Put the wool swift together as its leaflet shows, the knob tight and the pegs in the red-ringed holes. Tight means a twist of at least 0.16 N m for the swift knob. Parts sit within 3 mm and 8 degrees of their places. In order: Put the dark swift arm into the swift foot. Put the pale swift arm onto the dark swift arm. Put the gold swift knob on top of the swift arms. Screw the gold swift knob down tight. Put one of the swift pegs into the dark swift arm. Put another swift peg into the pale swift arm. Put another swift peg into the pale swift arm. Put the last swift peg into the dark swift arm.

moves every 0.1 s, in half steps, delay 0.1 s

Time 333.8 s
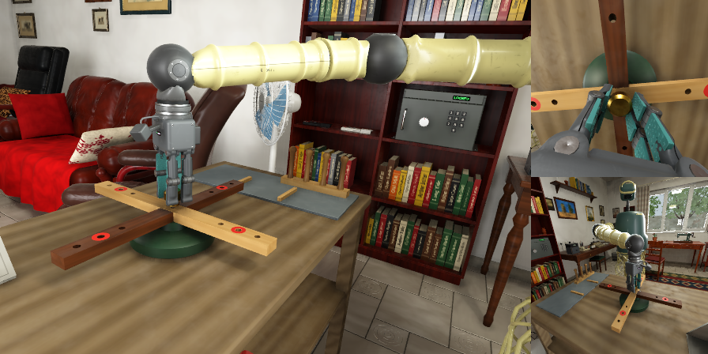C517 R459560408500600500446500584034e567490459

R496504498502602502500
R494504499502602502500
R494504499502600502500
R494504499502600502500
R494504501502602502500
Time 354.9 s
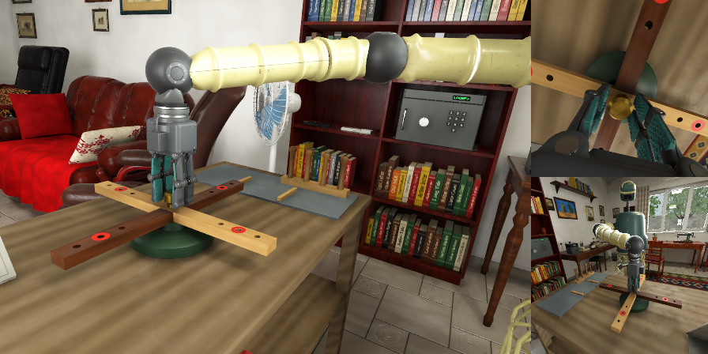C517 R458561408500600499587500451043e567489458

R500502500500444500500
R500502502498422500500
R500502502500408500500
R500502500500402500500
R502502498500400500500
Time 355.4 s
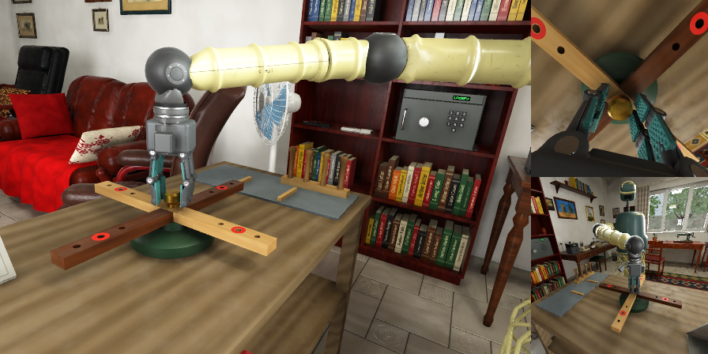C517 R458561408500600500600500503044e567490457

R500502500500400500500
R500502500500400500500
R500502498498400500500
R500502498498400500500
R500502500500400500500
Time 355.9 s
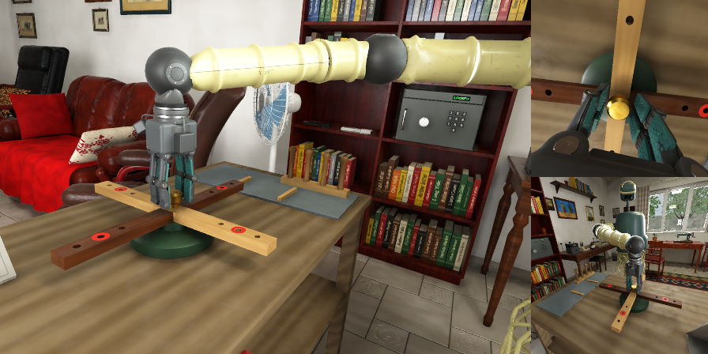C517 R458561408500600500557500582044e567490458

R502502500500400500500
R502502500500400500500
R500502500500400500500
R500502498500400500500
R500502498500400500500
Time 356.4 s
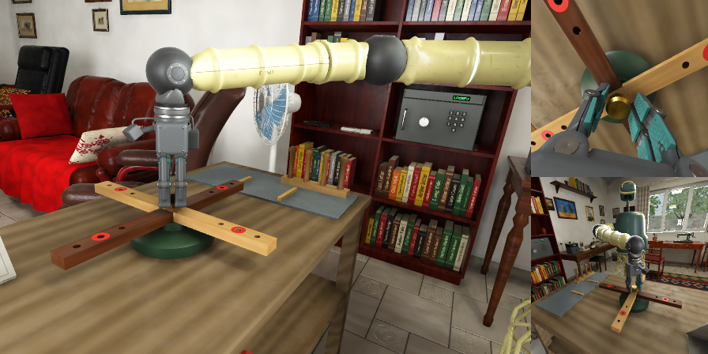C517 R459561408500600500467500594044e567491458

R500502500500400500500
R500502500500400500500
R500502500500400500500
R500502500500400500500
R500502500500400500500
